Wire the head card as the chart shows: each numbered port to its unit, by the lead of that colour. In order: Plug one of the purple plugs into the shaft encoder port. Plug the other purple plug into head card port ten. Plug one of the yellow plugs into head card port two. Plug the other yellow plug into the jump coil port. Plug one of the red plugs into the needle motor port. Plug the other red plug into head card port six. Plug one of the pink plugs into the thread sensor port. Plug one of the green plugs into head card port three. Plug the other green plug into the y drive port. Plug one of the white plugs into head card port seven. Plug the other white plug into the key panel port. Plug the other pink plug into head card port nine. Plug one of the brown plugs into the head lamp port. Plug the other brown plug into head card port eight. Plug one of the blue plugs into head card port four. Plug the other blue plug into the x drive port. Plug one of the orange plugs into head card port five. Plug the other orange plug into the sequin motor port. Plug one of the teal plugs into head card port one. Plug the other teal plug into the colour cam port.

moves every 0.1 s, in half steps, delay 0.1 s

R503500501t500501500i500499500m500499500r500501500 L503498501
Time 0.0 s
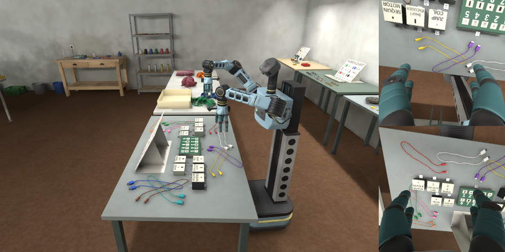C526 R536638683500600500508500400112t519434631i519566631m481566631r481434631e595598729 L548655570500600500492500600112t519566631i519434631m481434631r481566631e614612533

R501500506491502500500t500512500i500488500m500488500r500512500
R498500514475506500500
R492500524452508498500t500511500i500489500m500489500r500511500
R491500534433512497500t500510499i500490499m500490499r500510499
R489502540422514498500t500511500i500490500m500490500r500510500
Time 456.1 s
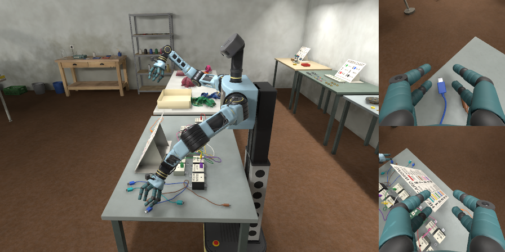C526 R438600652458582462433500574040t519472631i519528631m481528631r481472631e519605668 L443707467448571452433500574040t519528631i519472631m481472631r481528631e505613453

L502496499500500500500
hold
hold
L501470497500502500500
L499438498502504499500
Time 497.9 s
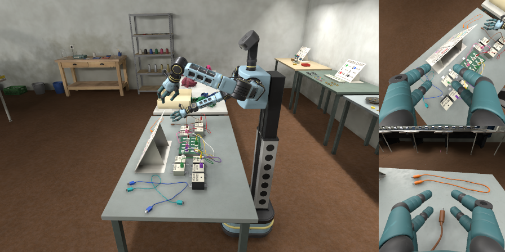C526 R461708728409541492491500600034t519475631i519525631m481525631r481475631e580653729 L468600544463583542574500567040t519528631i519472631m481472631r481528631e560582514

hold
hold
R503498501
hold
R504510500t500502500i500496499m500497500r500504499
R506536499t500505499i500491498m500492498r500509498
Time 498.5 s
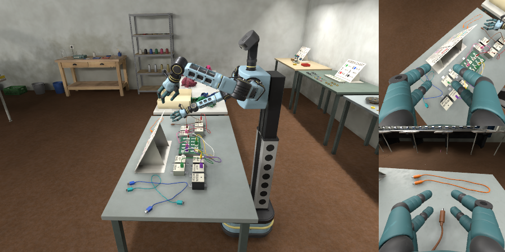C526 R461708728409541492491500600034t519475631i519525631m481525631r481475631e580652729 L468600544462583542574500567040t519528631i519472631m481472631r481528631e560582514

R509554500t500502499i500497499m500497499r500504499
R509558500500500500500t500500501i500502501m500502501r500498501
R508546498t500498501
R505530497r500496501
R504518498
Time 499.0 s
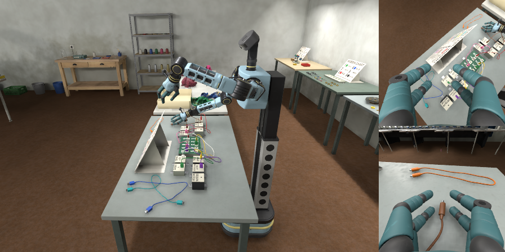C526 R462717728409541491490500600030t519476631i519523631m481523631r481477631e578659717 L468600544462583542574500567040t519528631i519472631m481472631r481528631e560582514

Ri500501500
hold
hold
Rt500505500i500495500m500494500r500506500
hold
Rt500505500i500495500
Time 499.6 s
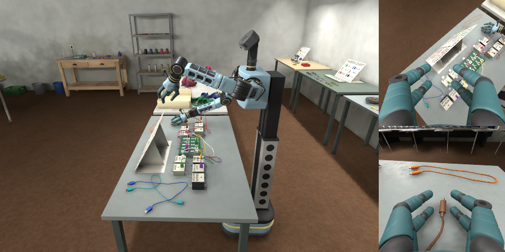C526 R462719727409541491491500600030t519477631i519523631m481524631r481477631e577660714 L468600544462583542574500567040t519528631i519472631m481472631r481528631e560582514

Rt500505500i500495500m500494500r500506500
Rt500505500i500495500m500494500r500506500
Rt500505500i500495500m500493500r500506500
Rt500505500i500495500m500493499r500506500
Rt500505500i500495500m500493499r500506500
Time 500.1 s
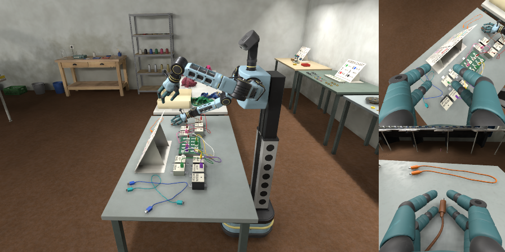C526 R462719727409541492491500600014t519485631i519516631m481517632r481486631e577660714 L468600544462583542574500567040t519528631i519472631m481472631r481528631e560582514

Rt500505500i500495500m500497499r500501500
Rt500505500i500495500m500498499
Rt500505500i500495500r500500499
Rt500505500i500495500
Rt500498500i500501500m500494499r500504499
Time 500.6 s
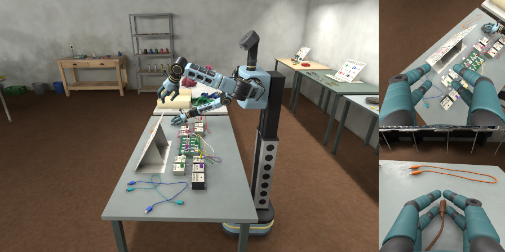C526 R462719727409541491491500600000t519492631i519509631m481515632r481487632e577660714 L468600544462583542574500567040t519528631i519472631m481472631r481528631e560582514

hold
Rm500493499r500505499
R503494501m500492499r500506499
R501486502m500491498
R501472502r500507499
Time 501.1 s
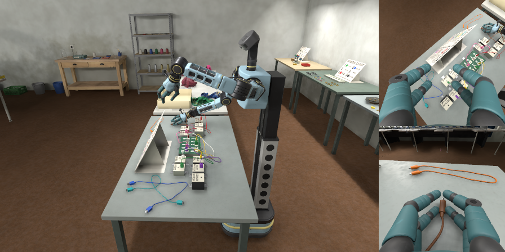C526 R462719727409541491491500600003t519491631i519510631m481514632r481487632e577660714 L468600544462583542574500567040t519528631i519472631m481472631r481528631e560582514

R501458502m500491497r500508498
R500444500m500490496
R502440499r500509497e510446587
R504454498m500489496r500509496e502450573
Rm500489496r500510496e499466546
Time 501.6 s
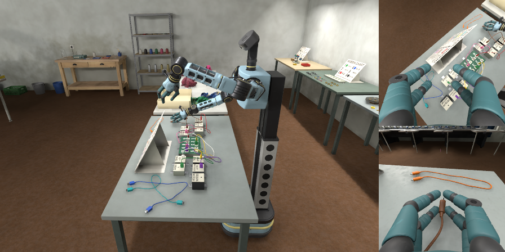C526 R461711728409542492491499600003t519491631i519510631m481513633r481487633e581656725 L468600544462583542574500567040t519528631i519472631m481472631r481528631e560582514

Rm500489495r500511495
R504494498m500488495
Rm500488494r500512495
Rm500487494r500512495
hold
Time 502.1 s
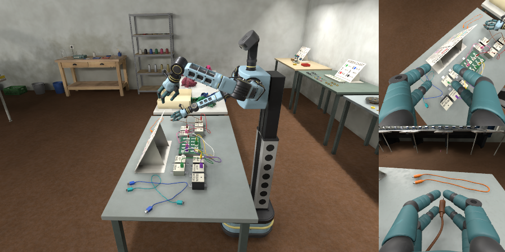C526 R462708728409541492491500600003t519491631i519510631m481512632r481487632e581651731 L468600544463583542574500567040t519528631i519472631m481472631r481528631e560582514

Rm500486494r500513494
R503492496502496499500r500514494
R505472488508488503500m500485493
R508444480516476505500r500514494
R512414467528462506500r500515493
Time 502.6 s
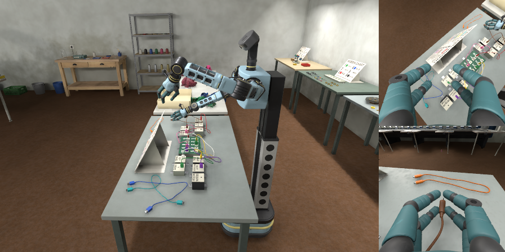C526 R462707727410541490489499599003t519491631i519510631m481512632r481488632e581650732 L468600544463583542574500567040t519528631i519472631m481472631r481528631e560582514

R514390459538450507500m500484493
R517378450547442507500r500516493
R520374447549440508500m500483492r500516493
R520378442552440504500r500517493
R520386440552442504500m500482492r500517493
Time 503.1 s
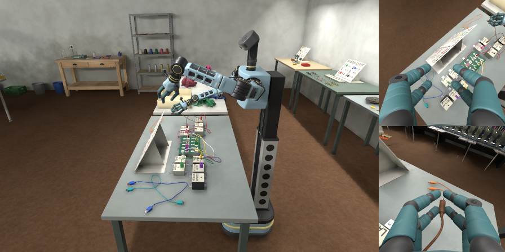C526 R464687719414542472459473587003t519490631i519510631m481512632r481488632e584640743 L468600544462583542574500567040t519528631i519472631m481472631r481528631e560582514

R523404427553440502500m500482491r500518492
R528424415551440498500
R532450402549438495500m500481491
R535470394550440492500r500519491
R537486390550440492500m500481491r500520491
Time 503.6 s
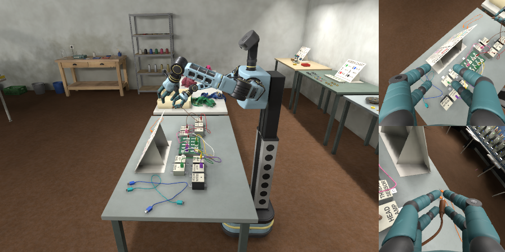C526 R469669704428555457430447549003t519490631i519510631m481512632r481488632e582630748 L468600544462583542574500567040t519528631i519472631m481472631r481528631e560582514

R537496390550440492500m500480491
R537500393550440492500
R536500396551440494500m500480490r500521490
R535502398553442497500m500479490
R536502400552442500500r500522490
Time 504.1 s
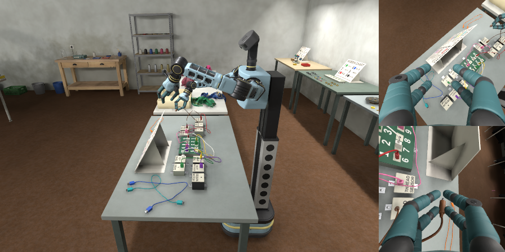C526 R477668682451574455418443496003t519490631i519510631m481512632r481488632e572631743 L468600544462583542574500567040t519528631i519472631m481472631r481528631e560582514

R537502402553442502500
R536502405552442504500m500478489r500523489
R536502405553442506500
R538504404552444509500m500477489e430490435
R538502404551444512500r500524489
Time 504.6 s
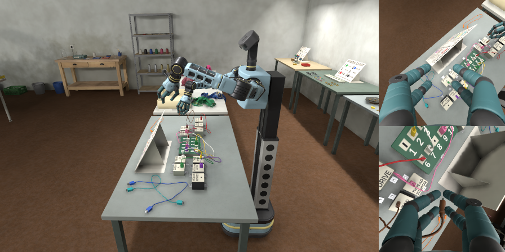C526 R484670662465588469431453444003t519490631i519510631m481512632r481488632e558632732 L468600544462583542574500567040t519528631i519472631m481472631r481528631e560582514

R538504401549442515500m500477488r500524488
R540508395548442518500m500476488
R542518390545442517500r500525487
R543542387542444516500
R540568391540448513500m500475487
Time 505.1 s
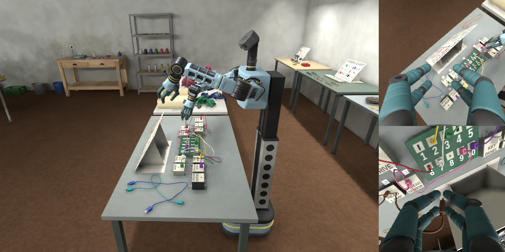C526 R492672641464593487466474410003t519490631i519510631m481512632r481488632e545630716 L468600544462583542574500567040t519528631i519472631m481472631r481528631e560582514

R535596403539456509500
R532610418534468505500m500474487r500526486
R525604435522482500500
R520584451510492497500m500473486
R513552473r500527485
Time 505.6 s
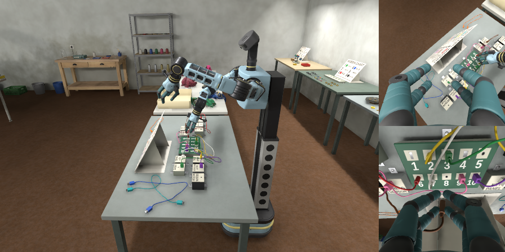C526 R498690622461592501495499400003t519490631i519510631m481512632r481488632e540634695 L468600544462583542574500567040t519528631i519472631m481472631r481528631e560582514

hold
R504508500m500473485r500528485
Rm500472485r500528484
hold
hold
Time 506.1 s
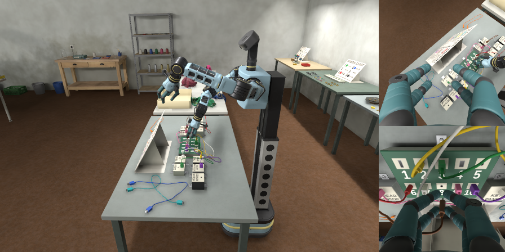C526 R499696618462593502496500400003t519490631i519510631m481512632r481488632e542636690 L468600544462583542574500567040t519528631i519472631m481472631r481528631e560582514

Rm500471484r500529484
Rr500529483
R502498504
Rm500470483r500530483
Rr500530482
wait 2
Rm500469482r500531482
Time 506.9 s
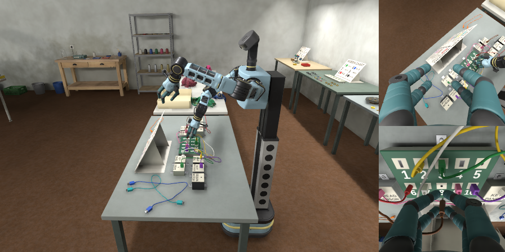C526 R499696618462593501496500400003t519490631i519510631m481512632r481488632e542636691 L468600544462583542574500567040t519528631i519472631m481472631r481528631e560582514

R502508504504500498500r500531481
R501526502511502499500
R501544502515502499500m500468481
R503556501513500500500
R503552501509500500500r500532481e508508471
R504538503m500468480r500532480
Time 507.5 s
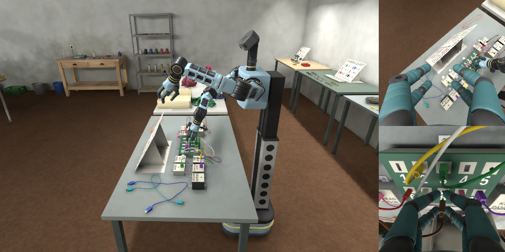C526 R499703618463593508495507400003t519490631i519510631m481512632r481488632e542638686 L468600544462583542574500567040t519528631i519472631m481472631r481528631e560582514

R502522504m500467480
R502512504
R503508501m500467479r500533479
R503506501
R504504503499500494500m500466479
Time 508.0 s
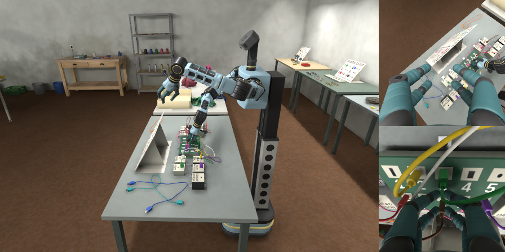C526 R499708618463593509495508400003t519490631i519510631m481512632r481489632e543639684 L468600544462583542574500567040t519528631i519472631m481472631r481528631e560582514

R502500504500500478500
R500498504498500462500m500466478r500534478
R497496504496500454500
R499496503497500459500m500465478
R501498502497500472500
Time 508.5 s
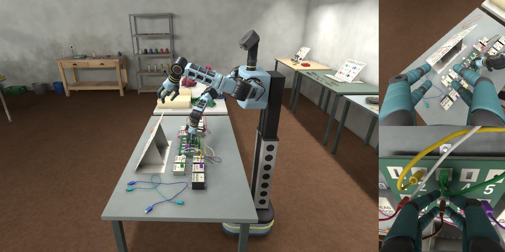C526 R499708618481598509496508400003t519490631i519510631m481512632r481489632e543638681 L468600544462583542574500567040t519528631i519472631m481472631r481528631e560582514

Rm500465477r500535477
hold
Rm500464477
hold
Rm500464476r500536476
R508506503
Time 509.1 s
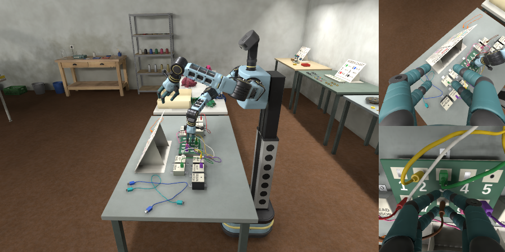C526 R499707618489599508497507400003t519490631i519510631m481511632r481489632e542637679 L468600544462583542574500567040t519528631i519472631m481472631r481528631e560582514

R510510502
R510514502r500536475
R508518503
R506520503
R506520503
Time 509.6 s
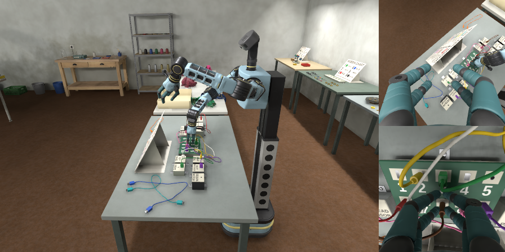C526 R499708618489599508497507400003t519490631i519510631m481512632r481489631e543637679 L468600544462583542574500567040t519528631i519472631m481472631r481528631e560582514

R506520503
hold
Rm500464476
hold
Rr500536476
hold
R505508504
R505502504
R505496504
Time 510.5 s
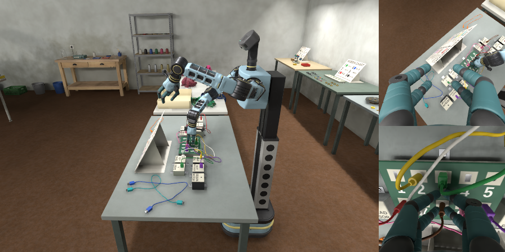C526 R500709618489599508497507400003t519490631i519510631m481511631r481489631e543637679 L468600544462583542574500567040t519528631i519472631m481472631r481528631e560582514

hold
R506496503
R506496503
R506498503
R505504502r500536477
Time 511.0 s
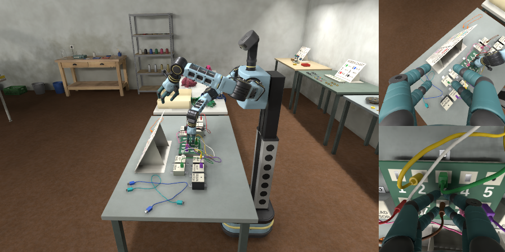C526 R500709618490599508497507400003t519490631i519510631m481511631r481489631e543637679 L468600544463583542574500567040t519528631i519472631m481472631r481528631e561582514

R505506502t500489500i500511500m500473480r500526481
Rt500484500i500515500m500480484r500520484
Rt500486500m500483485r500518485
Rm500485488r500515488
R505500502m500487491r500513491
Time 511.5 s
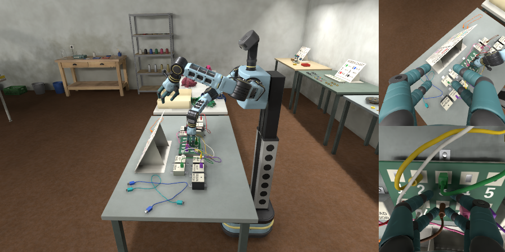C526 R500710618490599508497508400030t519476631i519523631m481512628r481488628e543638679 L468600544463583542574500567040t519528631i519472631m481472631r481528631e561582514

Rm500489493r500511493
Rm500491495r500509495
Rm500493496r500507496
Rm500495498r500504498
Rm500497499r500502499
Rm500499500r500500501
Rm500501501r500498501
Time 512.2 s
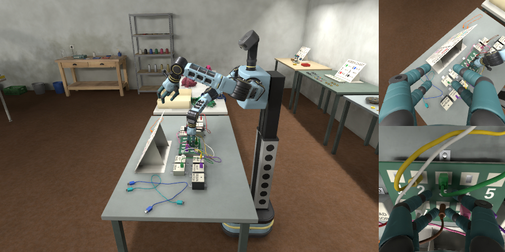C526 R500710618490599508497508400034t519475631i519525631m481513627r481487627e543638679 L468600544463583542574500567040t519528631i519472631m481472631r481528631e561582514

Rm500503502r500496502
Rm500505503r500494502
Rm500507503r500492503
Rm500508503r500492503
Rm500508502r500493502
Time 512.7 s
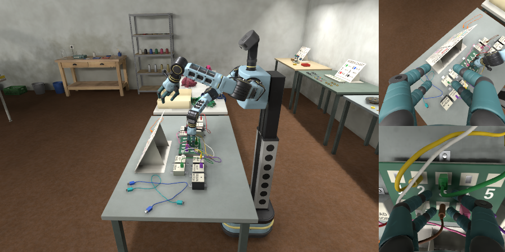C526 R500710618490599508497508400034t519475631i519525631m481518630r481480630e543638679 L468600544462583542574500567040t519528631i519472631m481472631r481528631e560582514

Rm500507501
Rm500506501
Rm500505501r500499500
Rm500505501
Rm500505500
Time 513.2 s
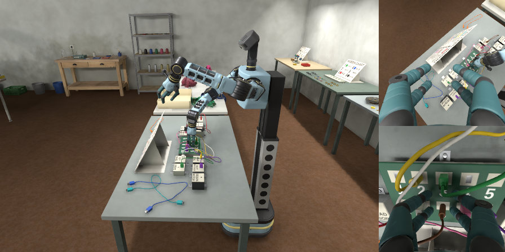C526 R500710618490599508497508400034t519475631i519525631m481524631r481475631e543638679 L468600544462583542574500567040t519528631i519472631m481472631r481528631e560582514

hold
hold
R501442502491500496500
R501384502485500492500
R500336504486500487500e467446544
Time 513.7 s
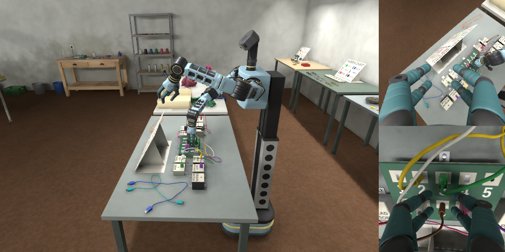C526 R500706618491599505497505400034t519475631i519525631m481527631r481475631e543637679 L468600544463583542574500567040t519528631i519472631m481472631r481528631e560582514

R501332506491500482500m500499500
R500374504m500497500
R502430504499500489500
hold
hold
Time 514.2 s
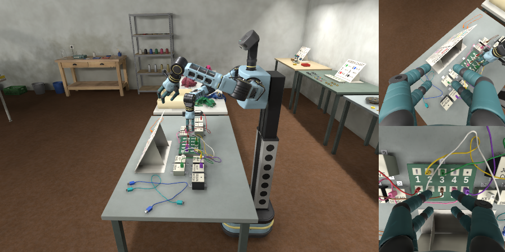C526 R500681618499600500497500400034t519475631i519525631m481526631r481475631e538628686 L468600544462583542574500567040t519528631i519472631m481472631r481528631e561582514

hold
hold
hold
hold
B502504505
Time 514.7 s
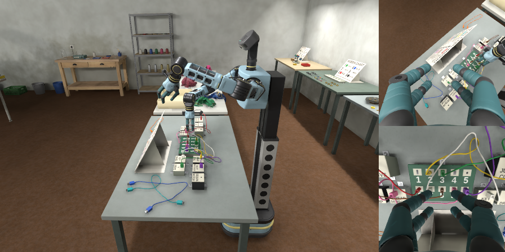C526 R500681618500600500497500400034t519475631i519525631m481525631r481475631e538628685 L468600544462583542574500567040t519528631i519472631m481472631r481528631e561582514

B505510515
B509518527
B513525538
B517532547
B519538556
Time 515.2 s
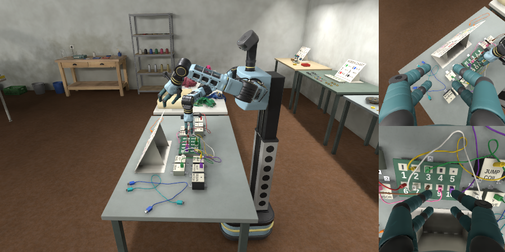C526 R497680601500600500506500400034t519475631i519525631m481525631r481475631e530628673 L472600525459583538568500573040t519528631i519472631m481472631r481528631e565582504

B521544565
B523549572
B524552577
B525555581
B526557583
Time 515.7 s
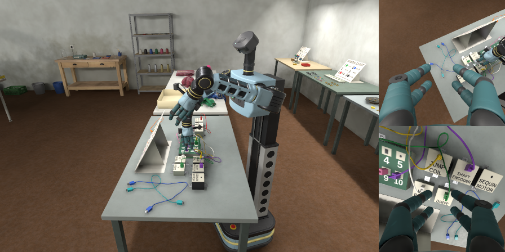C526 R496681548500600500530500405034t519475631i519525631m481525631r481475631e511628629 L490600468451583527548500588040t519528631i519472631m481472631r481528631e585582473

B526557584
B526556583
B525555580
B524552576
B522548570
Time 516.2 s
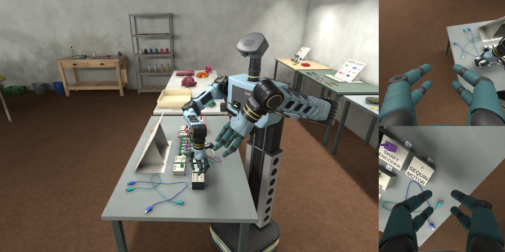C526 R512681487500600500557500418034t519475631i519525631m481525631r481475631e503628570 L530600409445583512520500598040t519528631i519472631m481472631r481528631e619582441

B521543564
B518537555
B515531546
B512524536
B509516525
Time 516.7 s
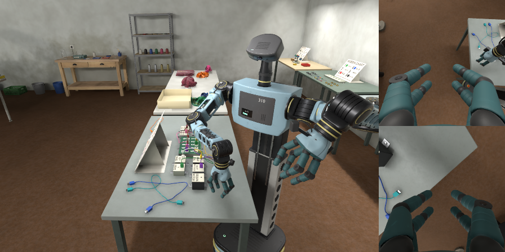C526 R534681450500600501572500431034t519475631i519525631m481525631r481475631e508628526 L567600376444583500500500600040t519528631i519472631m481472631r481528631e650582425

B505509514
hold
R498498505
hold
hold
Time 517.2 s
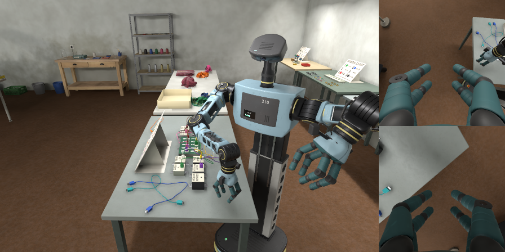C526 R538680444500600500574500433034t519475631i519525631m481525631r481475631e511628516 L574600372444583498497500600040t519528631i519472631m481472631r481528631e657582423

hold
R501468502
R499436503
R498410505
R500406504
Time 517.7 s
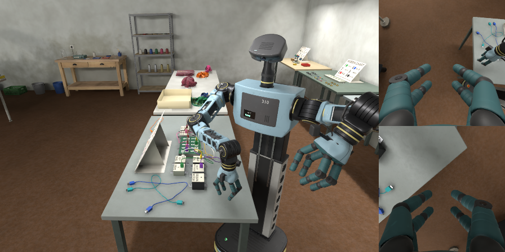C526 R538675444500600500574500433034t519475631i519525631m481525631r481475631e511627516 L574600372444583498497500600040t519528631i519472631m481472631r481528631e657582423

R500432504
hold
hold
hold
hold
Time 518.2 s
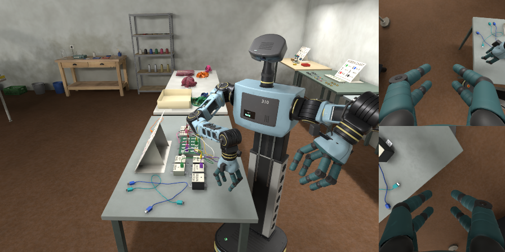C526 R538664444500600500575500433034t519475631i519525631m481525631r481475631e510622514 L574600372444583498497500600040t519528631i519472631m481472631r481528631e657582423

hold
R499498503500502500500
R497502499496510497500
R489506492489528492500
R478514484481552485500
R461518477473578478500e480544540
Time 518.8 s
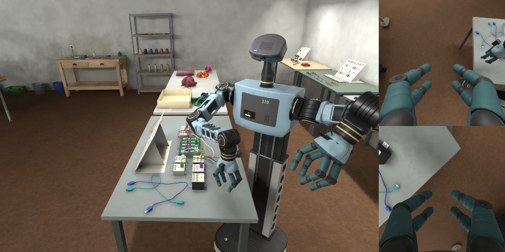C526 R537665443502600497568496427034t519475631i519525631m481525631r481475631e509623515 L574600372444583498497500600040t519528631i519472631m481472631r481528631e657582423

R441524474466602470500e480562556
R416526474462624461500e477574573
R386526481458644454500e478580591
R354526493455658449500e479582606 L500498504
R321522512452668446500
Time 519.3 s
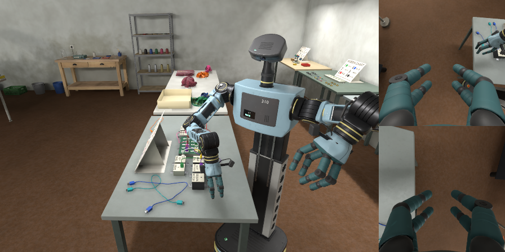C526 R522670436512594467493468406034t519475631i519525631m481525631r481475631e505634526 L574600372444583498497500600040t519528631i519472631m481472631r481528631e657582423

R297518539446670445500
R282508567443666446500e495562638
R280498593437656449500e501548640
R290484612435640457500e503534636
R311470622434622465500e508522627
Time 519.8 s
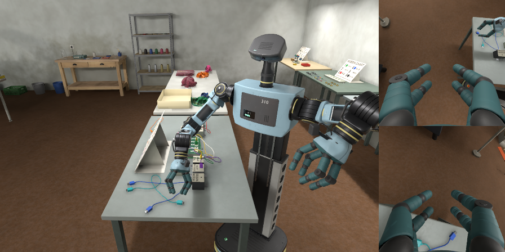C526 R480672445485573434406469487034t519475631i519525631m481525631r481475631e502648552 L574600372444583498497500600040t519528631i519472631m481472631r481528631e657582423

R338460621437600474500e509510613
R368454610443580482500e509502595
R400454593453560488500e508498575
R431460570462542493500e507496553
R459472546476526497500e506496533
